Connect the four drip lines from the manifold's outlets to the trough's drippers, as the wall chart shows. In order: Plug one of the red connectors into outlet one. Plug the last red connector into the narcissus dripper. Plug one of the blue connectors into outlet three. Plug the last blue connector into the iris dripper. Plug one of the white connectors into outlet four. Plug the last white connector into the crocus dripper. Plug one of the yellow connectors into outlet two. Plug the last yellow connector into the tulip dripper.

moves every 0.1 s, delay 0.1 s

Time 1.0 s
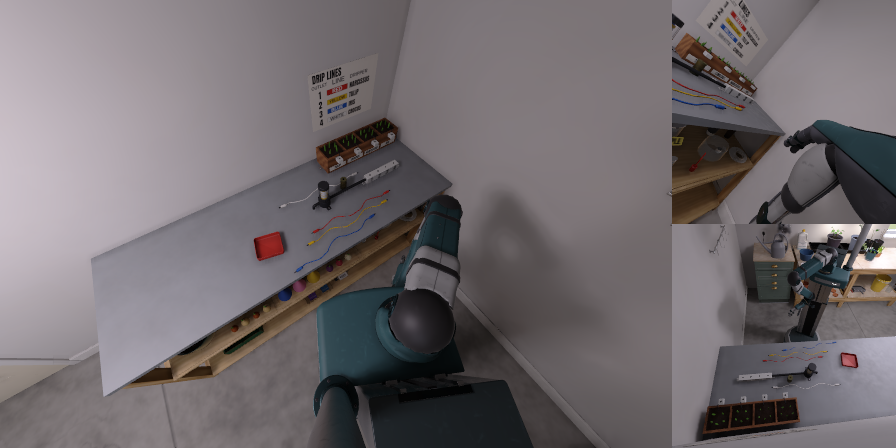C558 R568729335518588544542453577096t515488623i521606624m504606625e577633344

hold
B501500497
B502500490
B503500480
B505500469
B507500460
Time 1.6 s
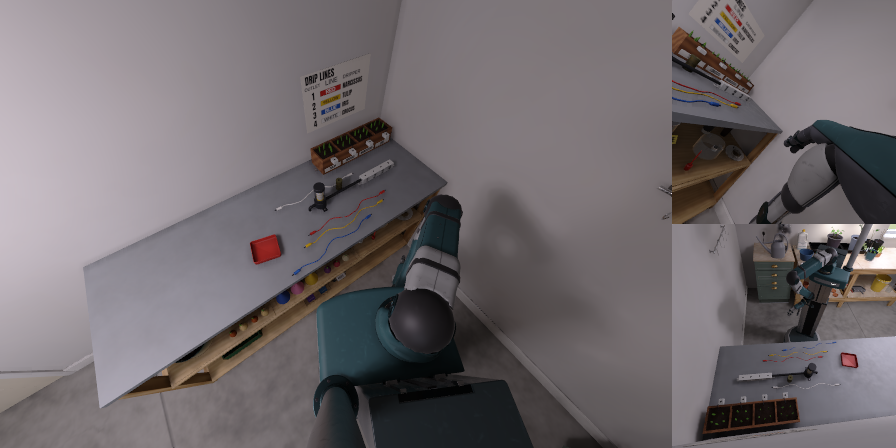C558 R568729335518588544542453577096t515488623i521606624m504606625e576633344

R501500500 B509500452
B511499444
B512499437
B512499432
B513499428
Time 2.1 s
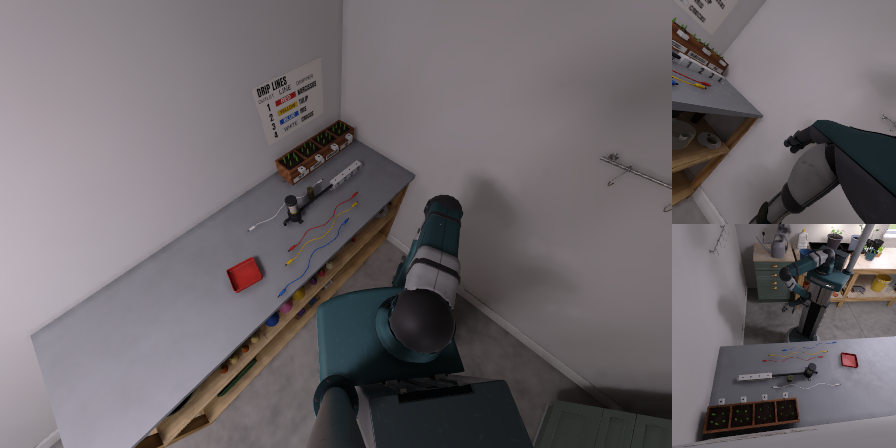C558 R568729335518588544543453577096t515488623i521606624m504606625e575633344

B514499424
B515499422
B515499421
B514499422
B514499423
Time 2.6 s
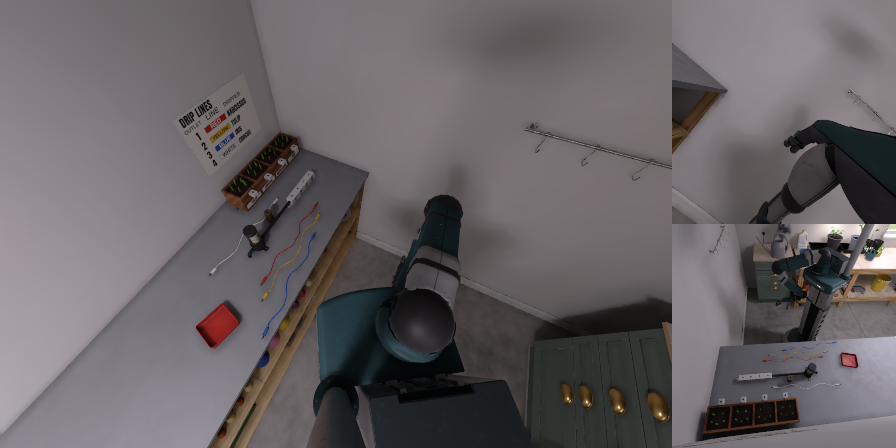C558 R568729334518588544543453577096t515488623i521606624m504606625e574633344

B514499427
B513499431
B511499436
B510499443
B509499451
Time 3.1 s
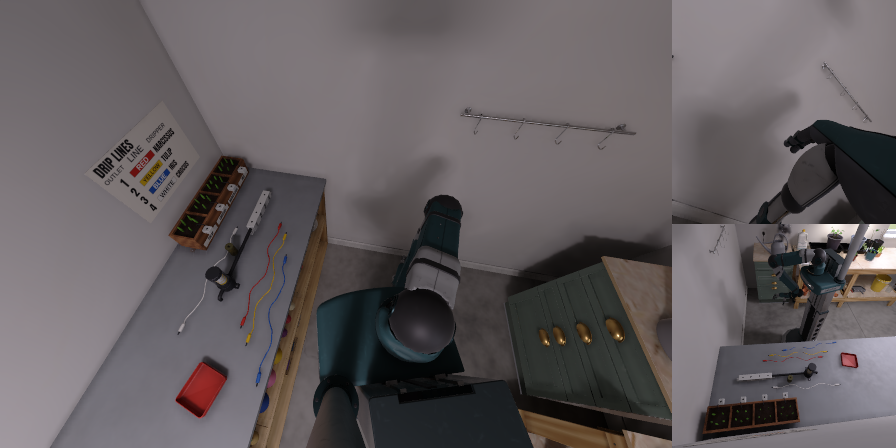C558 R568729334518588544543453577096t515488623i521606624m504606625e575633344

R500500500 B508499460
B506500469
B504500478
B502500488
B503500496
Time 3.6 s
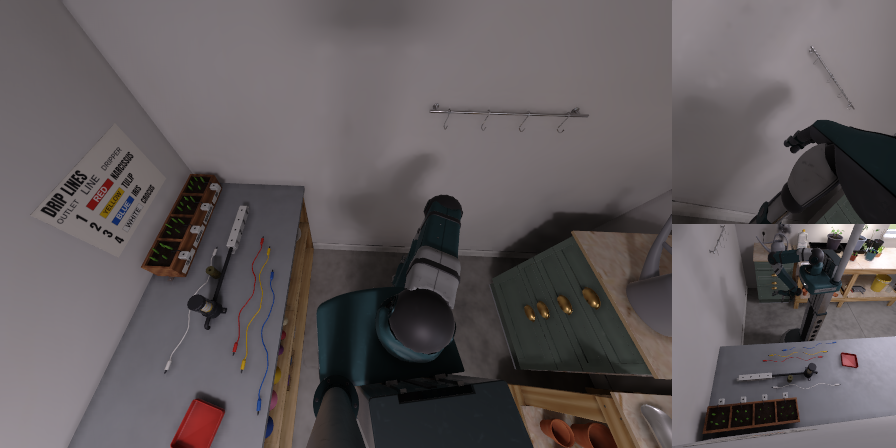C558 R568729335518588544543453577096t515488623i521606624m504606625e576633344

R499500500 B511500500
B524500500
B536500501
B546500502
B555500501
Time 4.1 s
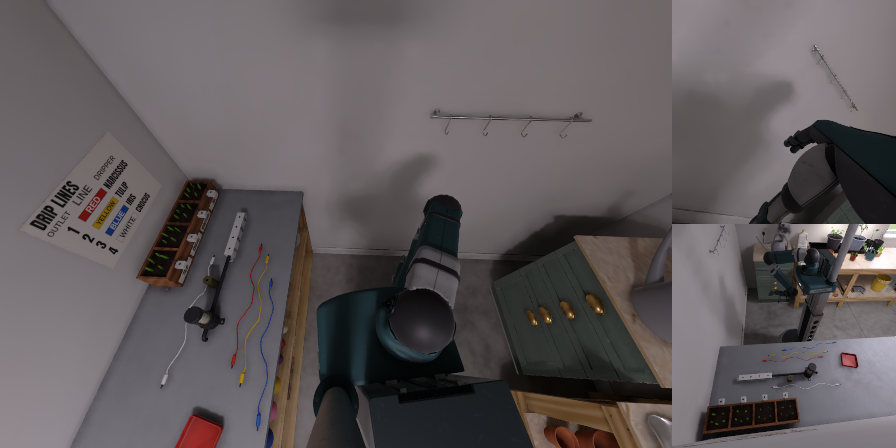C558 R567729335518588544542453577096t515488623i521606624m504606625e577633341

B560500501
B562500501
B560500501
B556500500
B549500500
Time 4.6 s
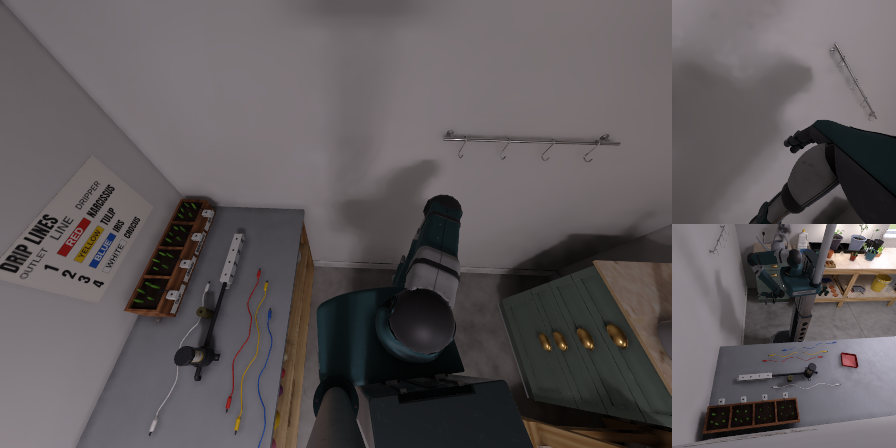C558 R568729334518588544542453577096t515488623i521606624m504606625e577633340

B540500500
B528500500
B515500500
B504500502
B500500507
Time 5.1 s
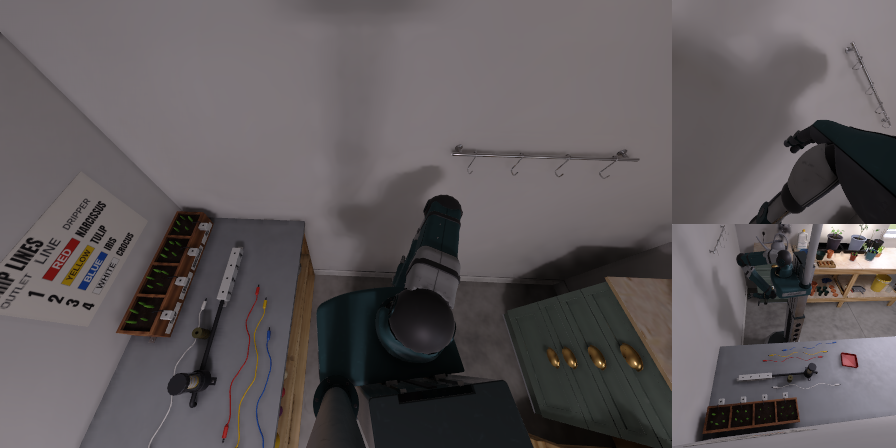C558 R568729334518588544542453577096t515488623i521606624m504606625e577633343

B501500516
B503500526
B503500535
B504500543
B505500551
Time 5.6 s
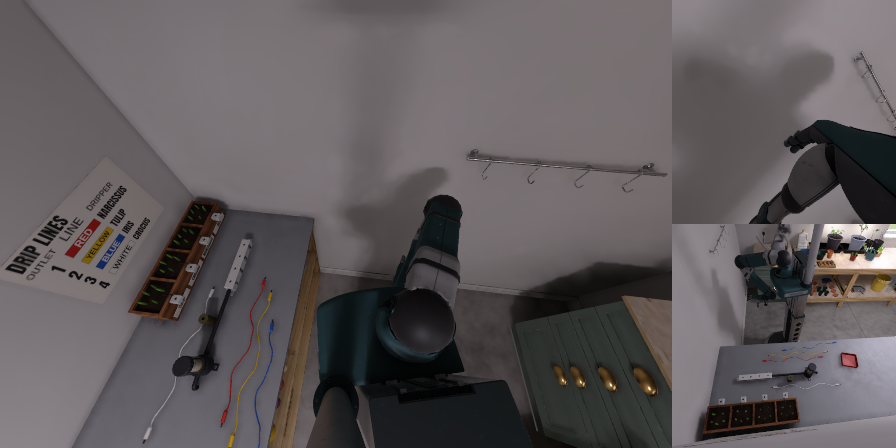C558 R567729334518588544542453577096t515488623i521606624m504606625e578633343

B505500557
R499500501 B506500563
B507500569
B507500574
B507500577
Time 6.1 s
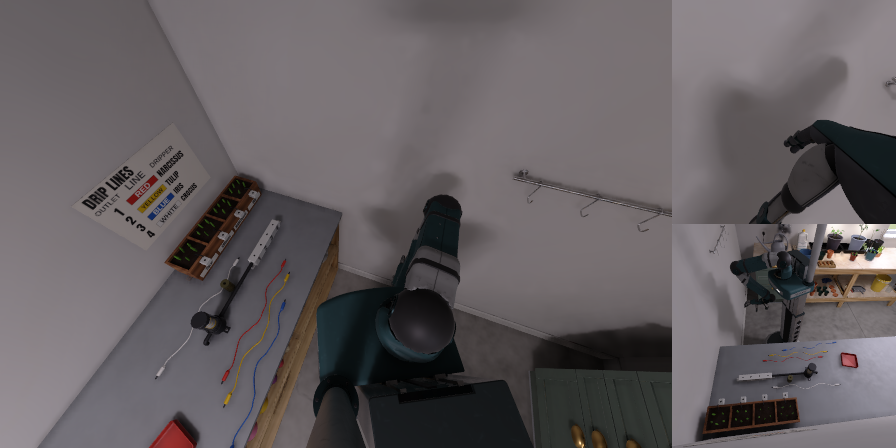C558 R567729335518588544542453577096t515488623i521606624m504606625e579633343

R500500500500500500500 B508500579
B508501581
B508501582
B507501581
B507501579
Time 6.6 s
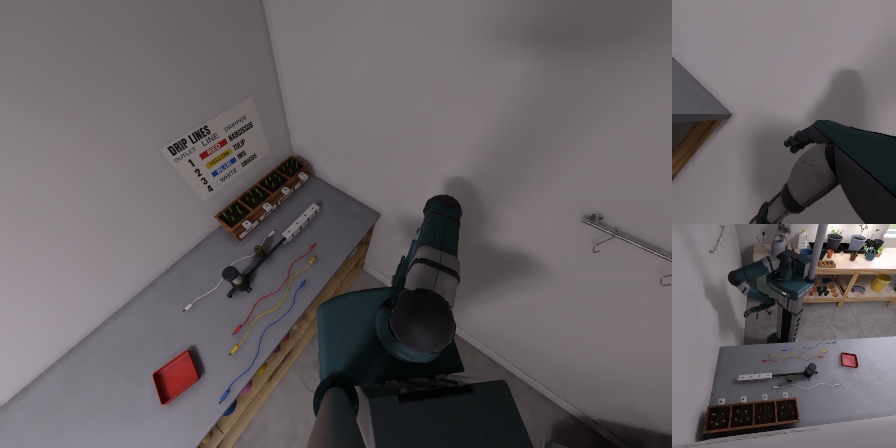C558 R567729335518588544542453577096t515488623i521606624m504606625e579633342

B507501576
B507500572
B507500567
B506500562
B505500555
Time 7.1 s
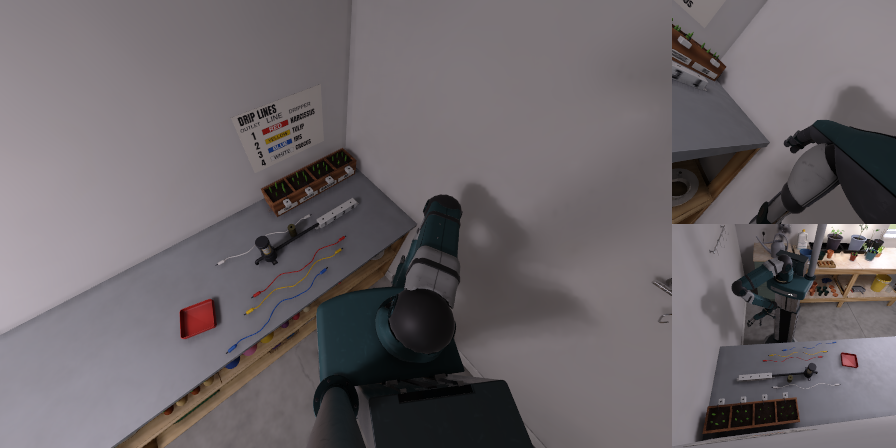C558 R567729335518588544542453577096t515488623i521606624m504606625e579633343

B505500548
B504500540
B503500532
B502500523
B502500515
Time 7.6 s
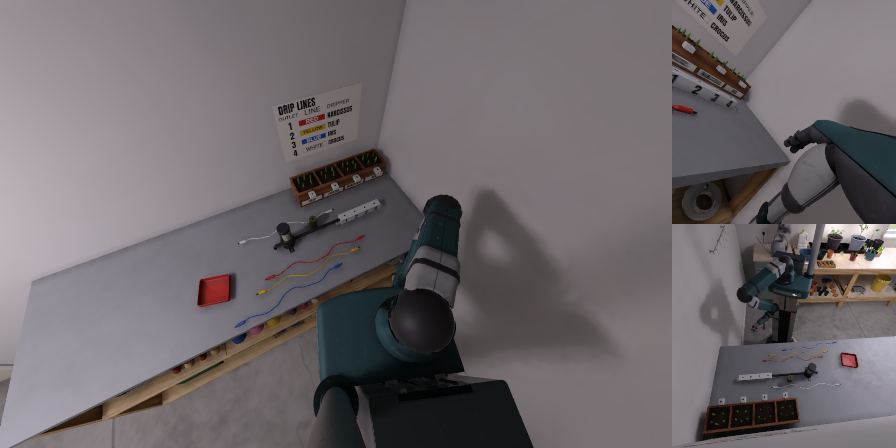C558 R567729335518588544542453577096t515488623i521606624m504606625e577633343

R501500500
hold
hold
hold
hold
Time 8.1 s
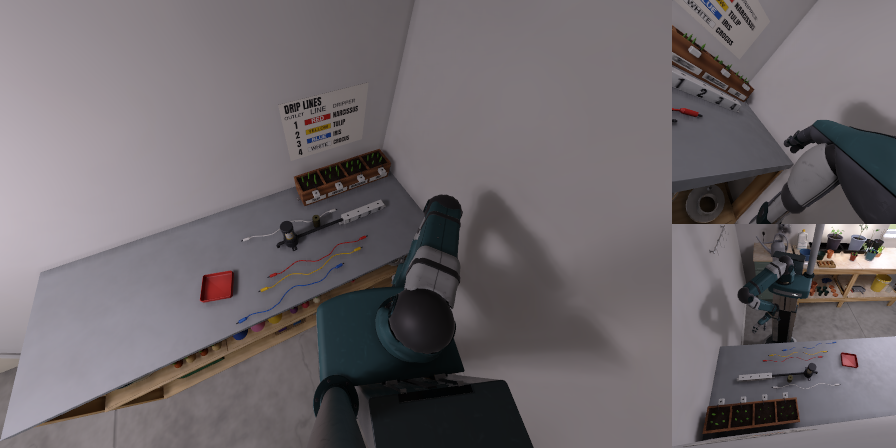C558 R568729335518588544542453577096t515488623i521606624m504606625e577633344

hold
Rm500499500
Ri498500500m500485500
Ri496500500m500453485
Ri495500500m501445465
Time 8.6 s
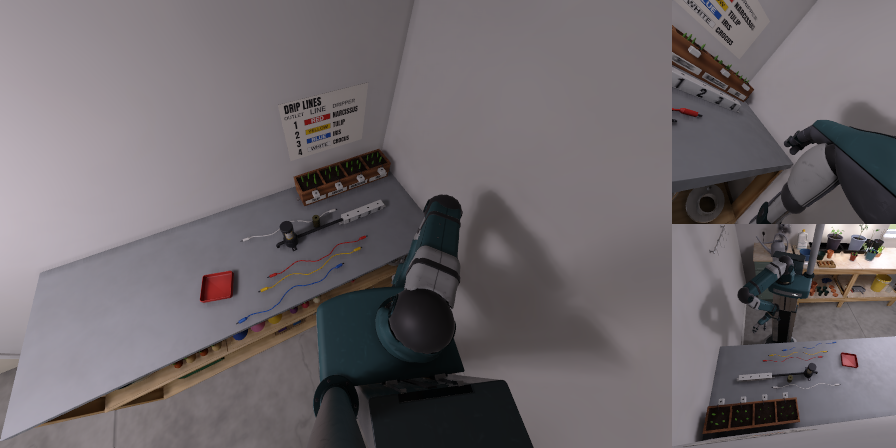C558 R568729335518588544542453577096t515488623i520606624m504597625e577633344

Rm502457453
Ri498500500m502481463
hold
hold
hold
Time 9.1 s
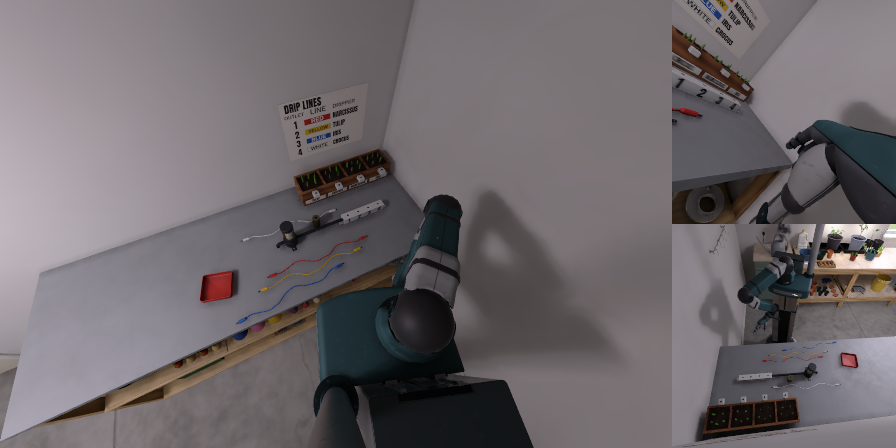C558 R568729335518588544542453577072t515488623i516605624m506544575e577633344

R497495510497496498500t500511501i499489501
R493490520494491496500
R490486527491487495500t500513501i500487500
R487483531490485493500t500510496i500487490
R485482532490484493500t500512490i500487485
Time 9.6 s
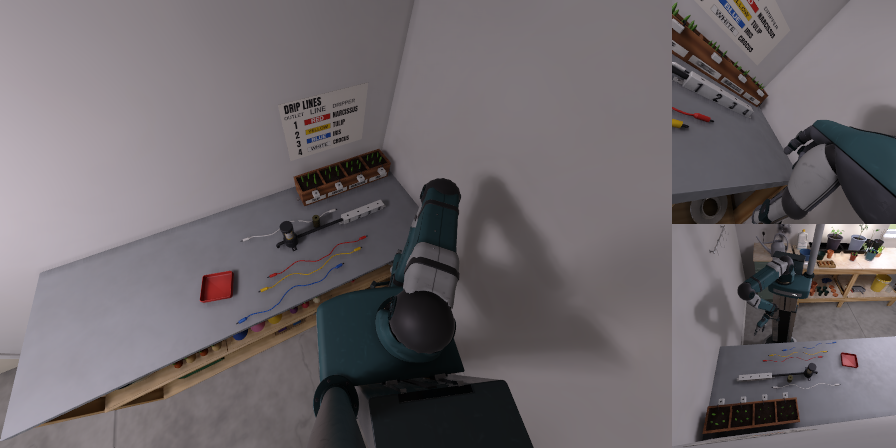C558 R564724344518591537527459587052t515500624i515591625m506543574e571621348

R483483531490485493500t501513483i501489484
R482483531491485493500t500509486i501491491
R480483530491485493500t501511491i502490497
R479483529492485493500t501511496i501491499
R478484527492485493500t501509499
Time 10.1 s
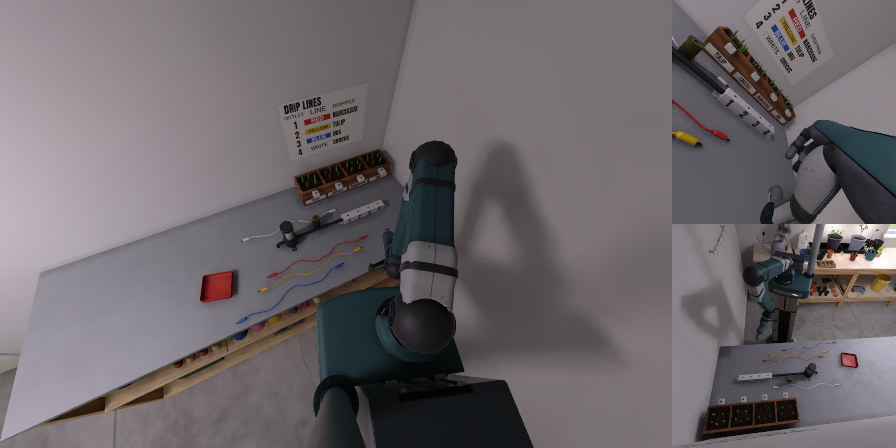C558 R555715360521594527495474596024t516519607i517572608m506543574e556592350

R476484527492485493500t499500499i500497499
R475484527493485493500t500504498i502491496m500500497
R473484526493485493500t500499500i500500501m500501500
R472485524493485493500t501502500i500502501m500500501
R474486521494486494500
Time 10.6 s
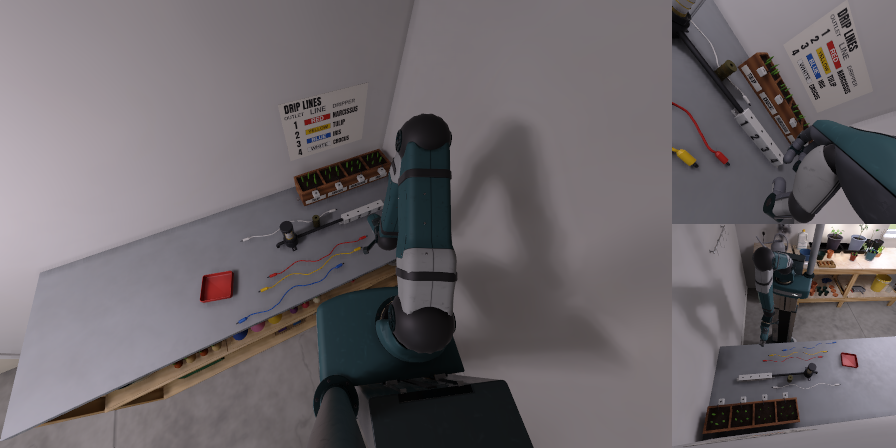C558 R542707374528594521464490593015t517525606i518565607m506544573e543572344

R477489517495488495500
R483492513497492496500
R488494509498495498500
R493497504499497499500
hold
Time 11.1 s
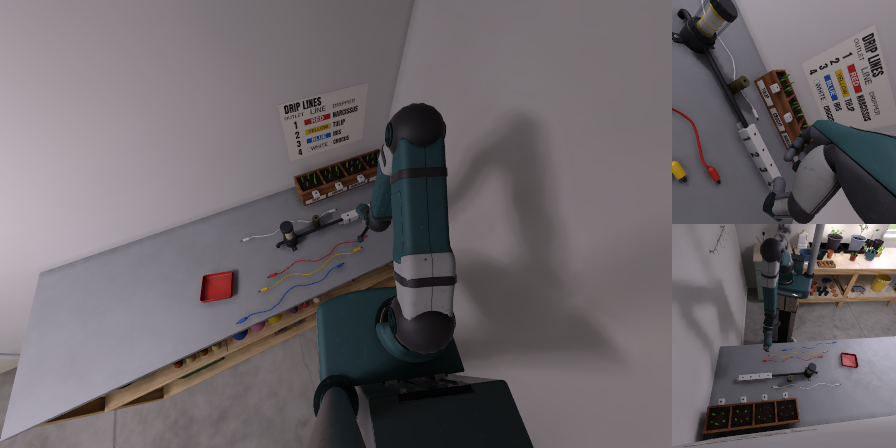C558 R533702382532593519449500586015t517526606i517568608m506543575e535564339

hold
hold
R500502499
R500506499e500506500
R500513500e500513499
R500520500e500520500
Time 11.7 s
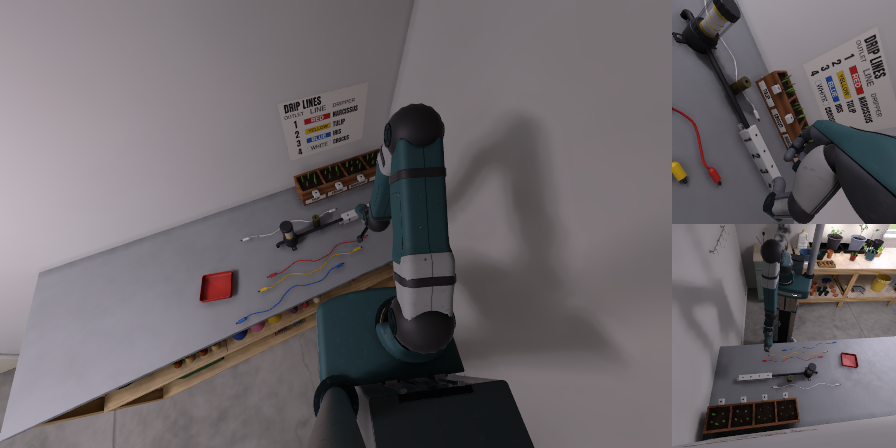C558 R533702382532593520448500586015t517526606i517568608m506543575e535564339

R500524501e500524502
R501525501e500525503
R501523500e500522501
R500522499e500522500
R500522499e500522500
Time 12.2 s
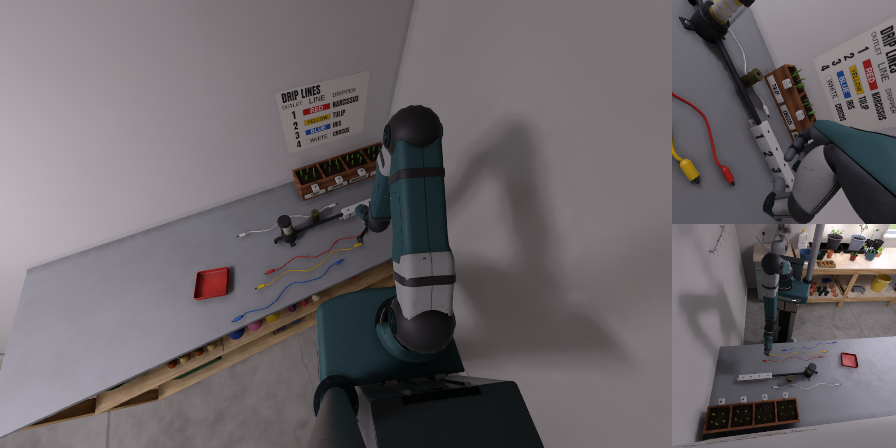C558 R533703382532593520448500586015t517526606i517568608m506543575e535564339

R500521500e500521500
R500520500e500520500
R500520500e500520500
R500520500e500520500
R500519500e500519499
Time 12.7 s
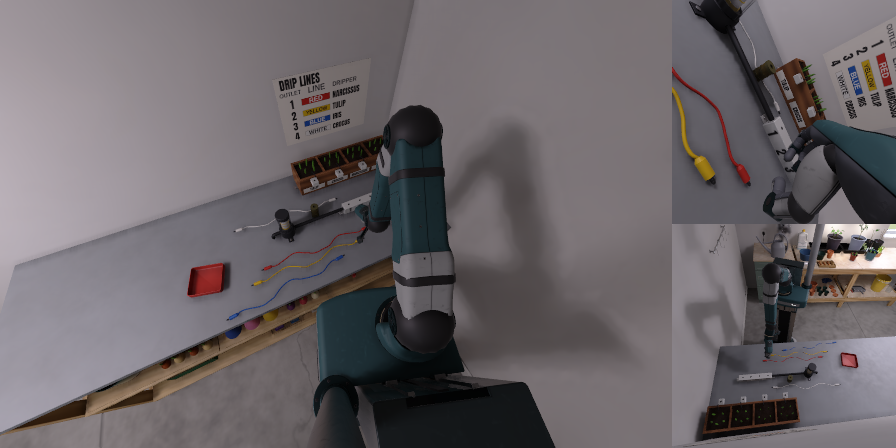C558 R533704382532593520448500586015t517526606i517568608m506543575e535565340

R500516500e500517497
R500511500e500512496
R500505500
hold
hold
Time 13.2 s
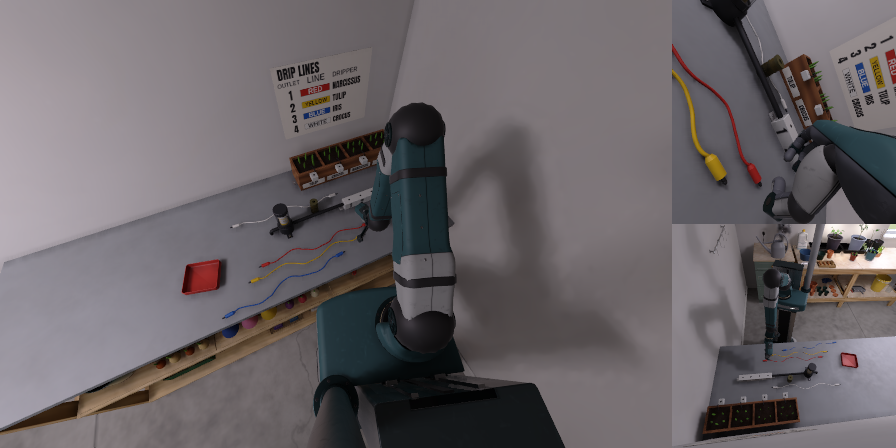C558 R533702382532593520448500586015t517526606i517568608m506543575e535564338

hold
hold
R500511503500501501500
R501522506
R502528507500501501500
R502529507500502501500
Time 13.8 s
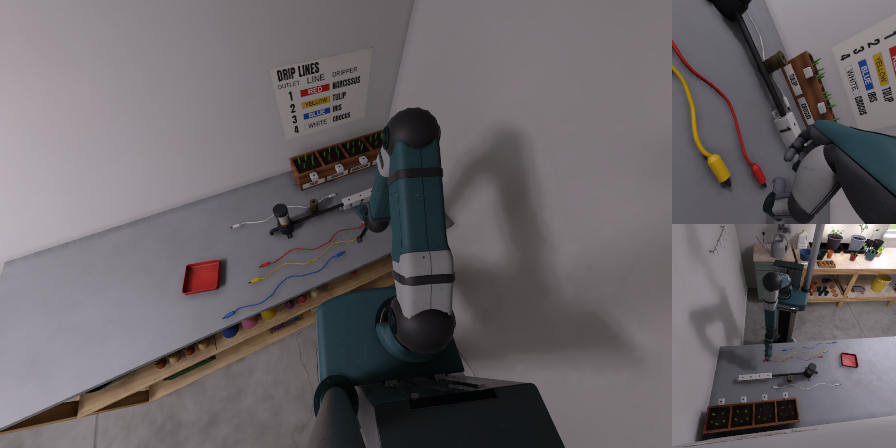C558 R533707383532593519449499586015t517526606i517568608m506543575e535569342

R502525506
R502519504
R501512502
R501507501500501500500
hold
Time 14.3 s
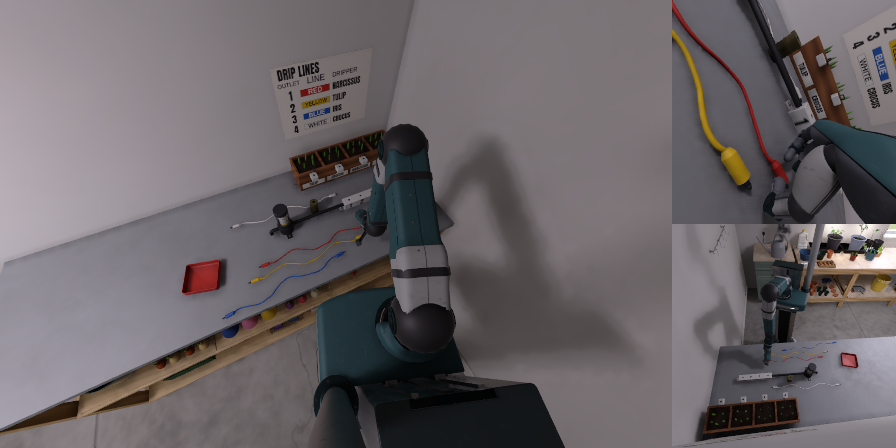C558 R534719386531593518451499587015t517526606i517568608m506543575e535580347

R500500500500500500500
R500500500
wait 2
R500501500
R500503499
R500504499
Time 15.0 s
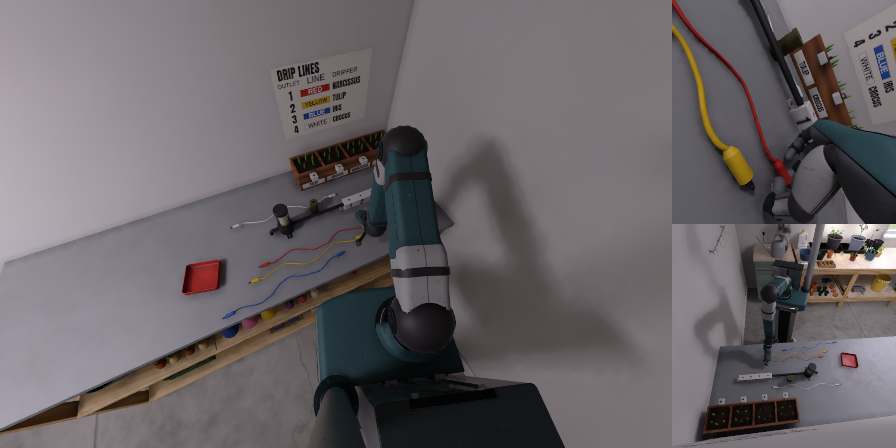C558 R534720386531593518451499587015t517526606i517568608m506543575e535581348

R500504499501500500500
hold
hold
Rt500505500i500495500
hold
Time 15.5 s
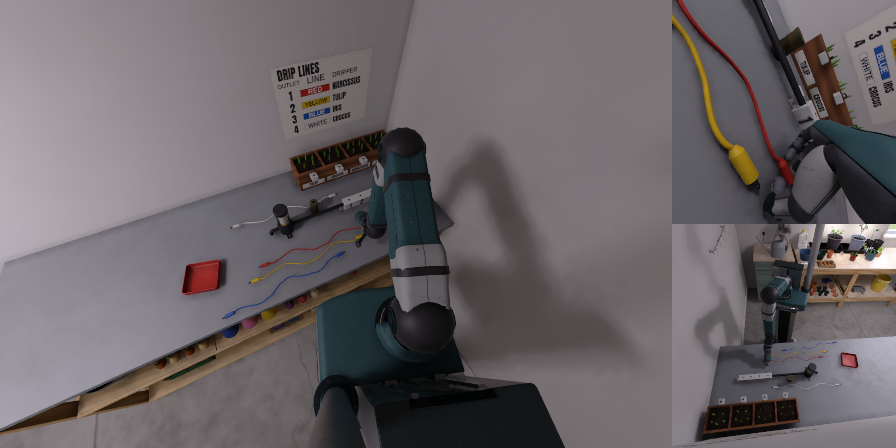C558 R534721386531593519451498587015t517526606i517568607m506543575e535583349

hold
Ri500496500
Ri500496500
Rt500501500i500496500
Rt500503500i500496500
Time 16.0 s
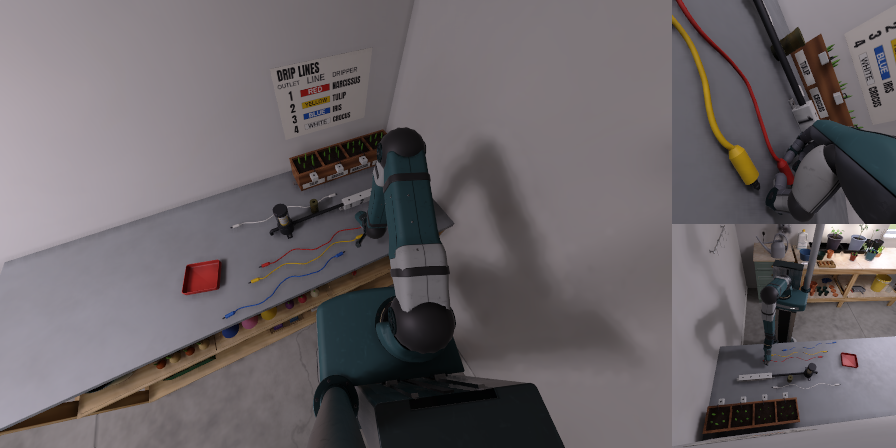C558 R534721386531593519451498587007t517531606i518562607m506543575e535583349

Rt500504500i500496500
Ri500496500
Rt500500499i500499500m500500499
R500501500t501505497i501495497m500500497
Rt502509495i502491495
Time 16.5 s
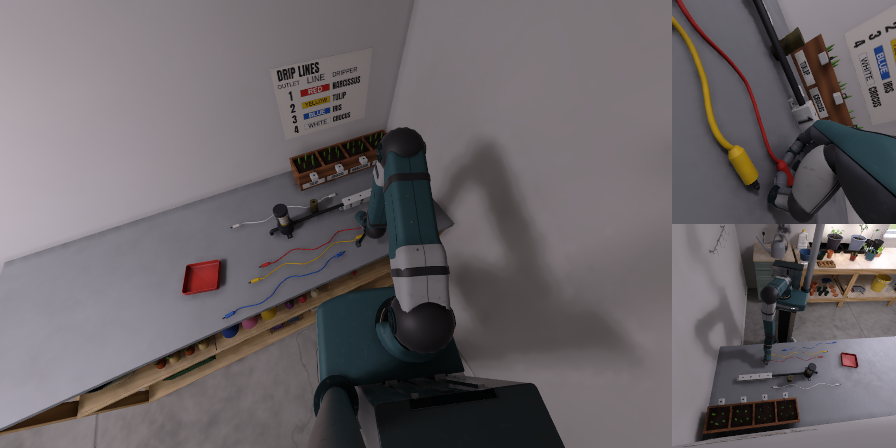C558 R534721386531593519451498587004t517533606i518559608m506543574e535583349

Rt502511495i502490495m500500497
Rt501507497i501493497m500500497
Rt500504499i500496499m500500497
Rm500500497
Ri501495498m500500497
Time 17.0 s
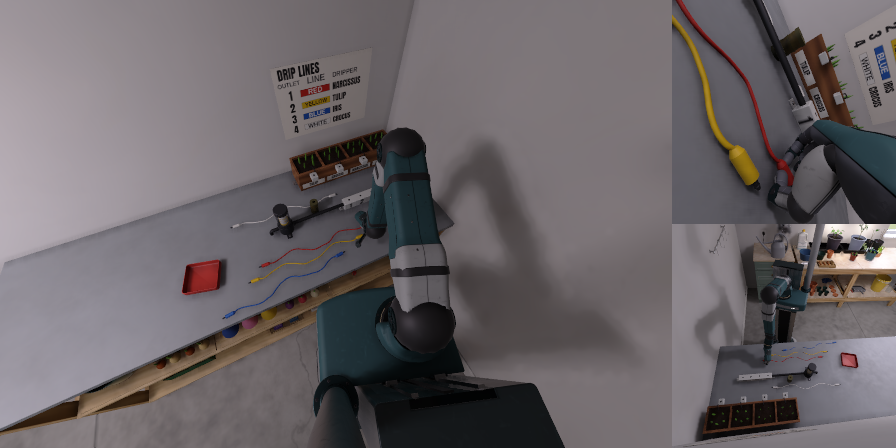C558 R534721386531593519451498587002t518534606i518558607m506543569e535583349

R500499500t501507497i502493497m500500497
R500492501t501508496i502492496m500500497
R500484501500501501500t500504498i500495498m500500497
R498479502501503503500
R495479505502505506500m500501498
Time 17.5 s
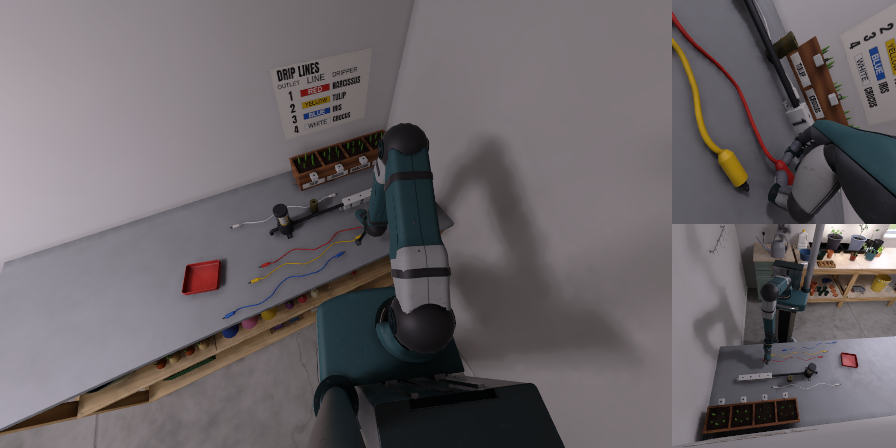C558 R534716386530593519452498588002t518534606i519558608m506543565e535579347

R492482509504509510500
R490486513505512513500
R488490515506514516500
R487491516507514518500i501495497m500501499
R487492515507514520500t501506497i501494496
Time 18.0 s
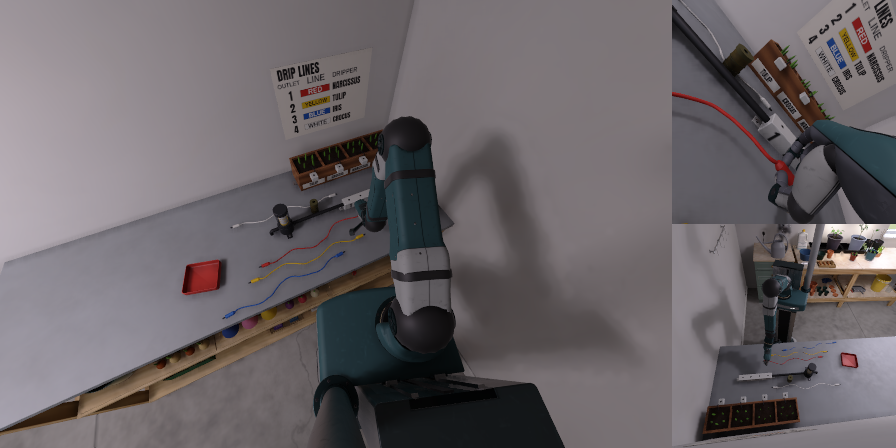C558 R528708392512597523474481595002t517534606i518558608m506544563e534574345

R487493515506514520500t501507497i501492496
R489493515506513521500t501508496i502491495
R491493515507513521500t501510495i502490494
R494492514506513521500t501511495i502489494
R496492513506512521500
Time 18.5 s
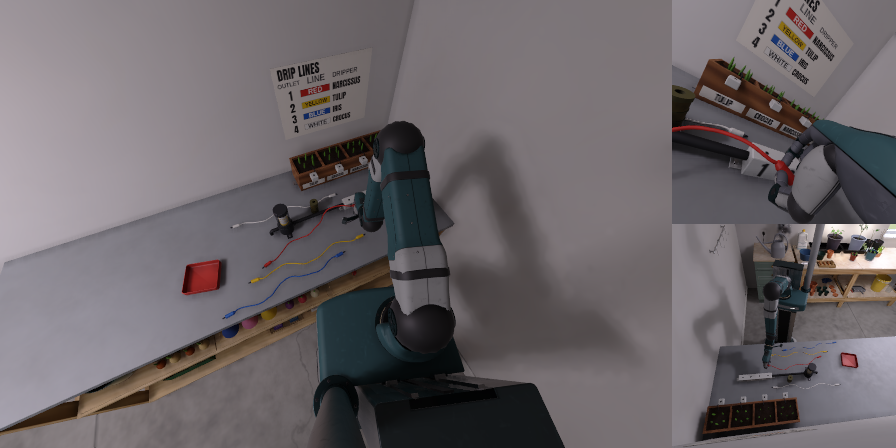C558 R521704401482592535510466594002t517534606i518558607m506545562e532578346

R498491514506512521500t501510496
R500491514506512522500t502511495
R501492513506511522500t502510495i502490494
R501491513506510522500t502511495i503489494
R500492513506510522500i503488493
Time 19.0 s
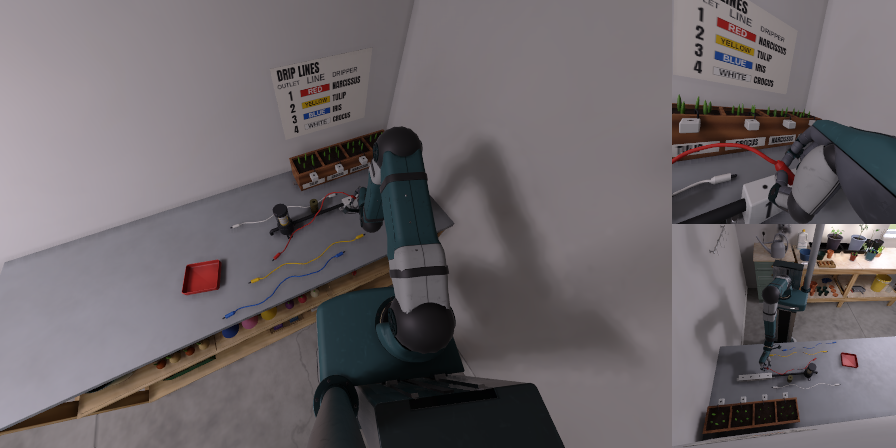C558 R519698409456574551544468584002t518535606i518557608m506545562e533582348

R500492513507509523500
R498493512507508523500t502509496i496491494
R496495510506506523500t503508496i493493495
R494497505505504521500t504509496i495491494
R493499502505503518500t504508496i501491494
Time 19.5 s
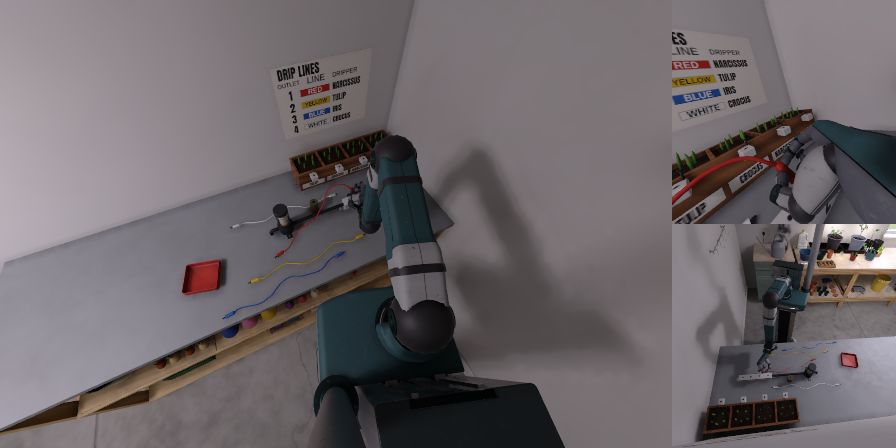C558 R517693416438544565566484573002t517535606i518557608m506545562e533589350

R493501499503501513500t502505498i501495497
R493501498502500508500
R496501498501500504500
hold
hold
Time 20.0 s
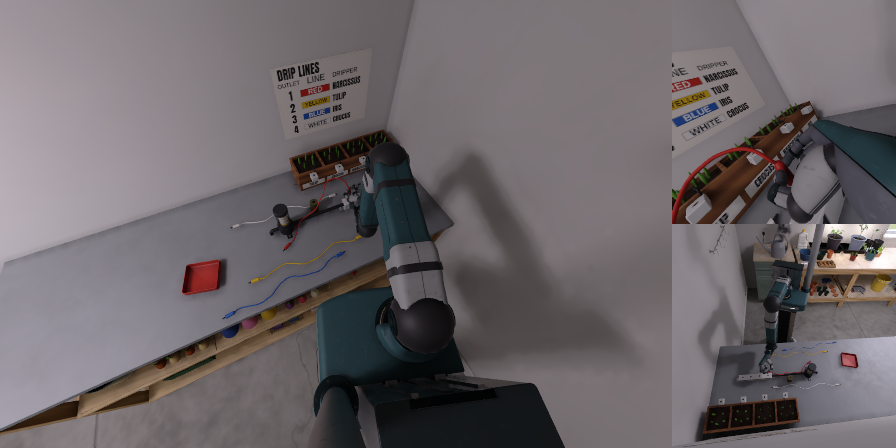C558 R513693416433530568569493572003t518534606i518558608m506545562e530594352

R501507500503501504500
R502515500505501508500
R502518500506501508500
R502517500505501507500
R502514499503501505500
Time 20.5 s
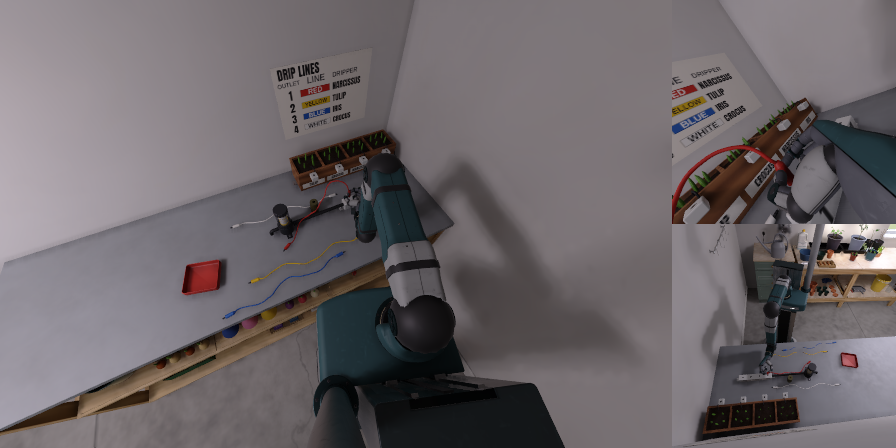C558 R514699416432518571571495570003t518534606i518558608m506545562e530604353

R501510499
R501507500
R500505500
R500504500
R500503500
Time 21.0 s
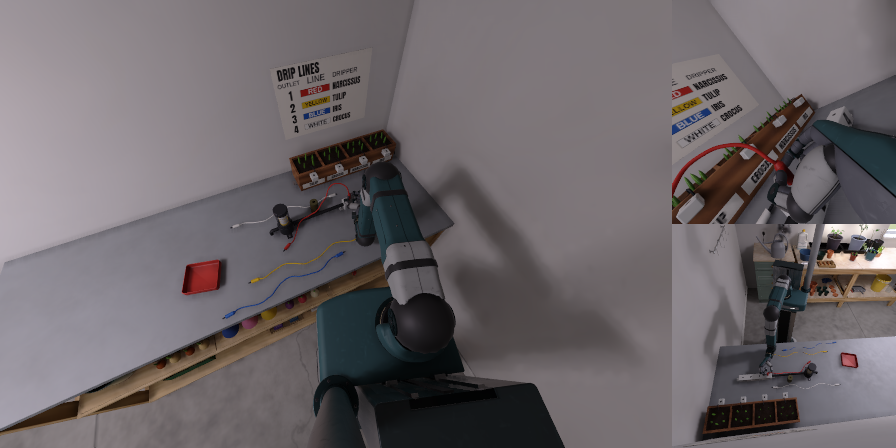C558 R514703416431515571572496570003t518534606i518558608m506545562e530611354

Ri501493496
Rt500507497
Rt500508497i502491495
Rt500509496i502490494
Rt501512494i503487492m500500501
R500501500498500497500t502519489i504482487
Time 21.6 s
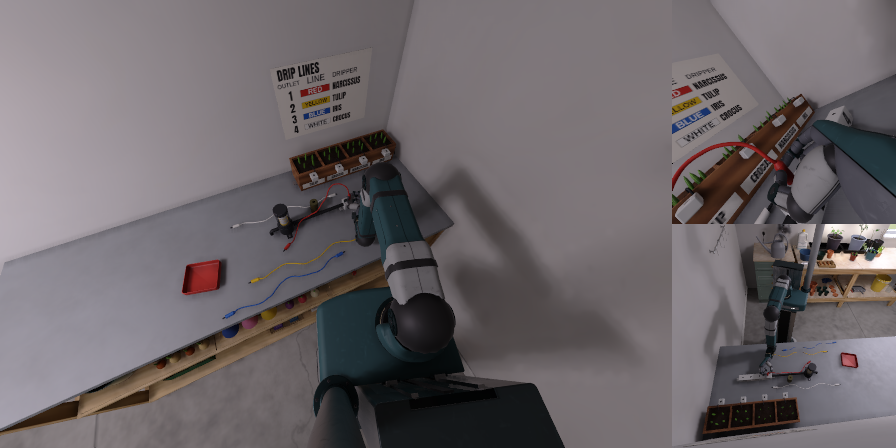C558 R514704416431515571572496570002t518534606i519558608m506545562e530612354

R500502500495500494500t502520489i504481487
R500503499494499493500i505481486
R500504498494499493500
R501506498496499495500i504480486
R501507497498500498500
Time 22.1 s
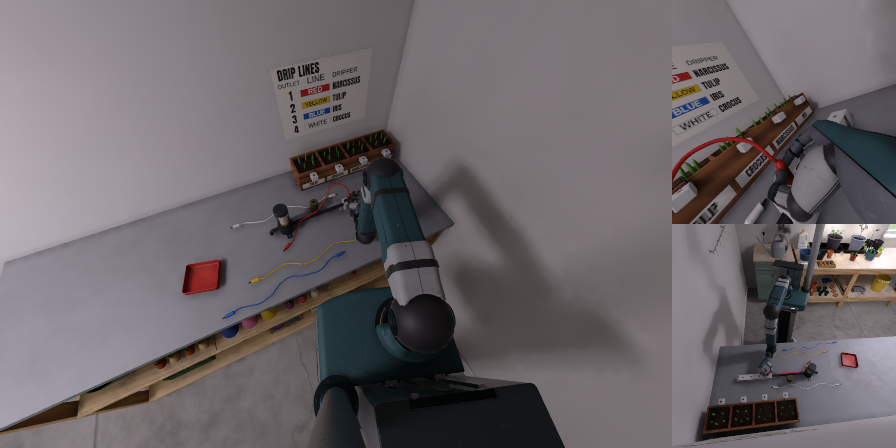C558 R514705416433527569570494571002t519535606i518558608m506545563e530607354

R501509497
R500510497
R500511497
R500510497
Rt501520487i504480486m500500499
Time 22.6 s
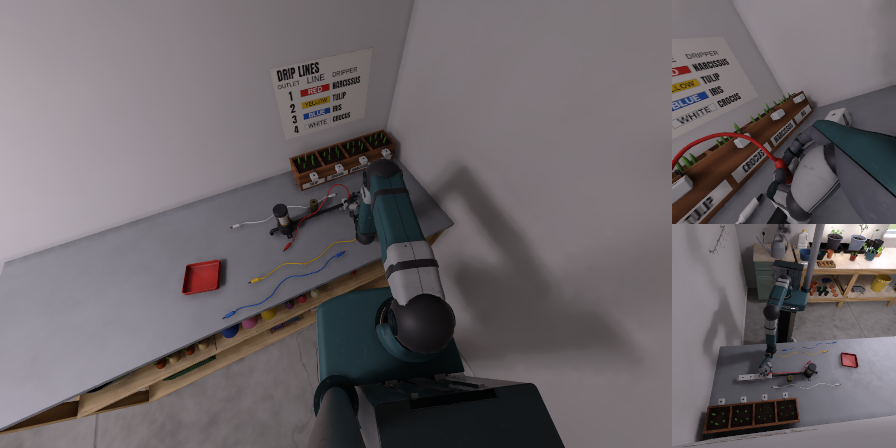C558 R514707416433528569570493571001t520536606i519558608m506545563e530609354

hold
R501505498
R501502499
R501501499
hold
